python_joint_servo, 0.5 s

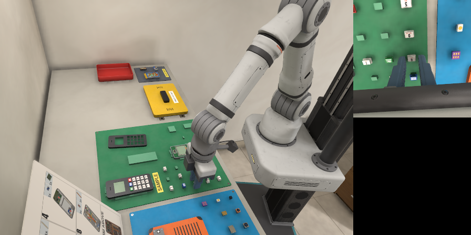R joints -40 24 116 -1 40 23, 419 293 22, 1 -1 -100, -31 95 -1, 20. Torso joints 436. Camera 533 767 645, -5 -78 -62, -100 -1 9
arm.servo_j([-0.691, 0.414, 2.028, -0.017, 0.696, 0.394])
arm.gripper.move(0.020)
torso.move(0.436)

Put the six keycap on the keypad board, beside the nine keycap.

arm.servo_j([-0.689, 0.408, 2.028, -0.017, 0.702, 0.392])
arm.gripper.move(0.009)
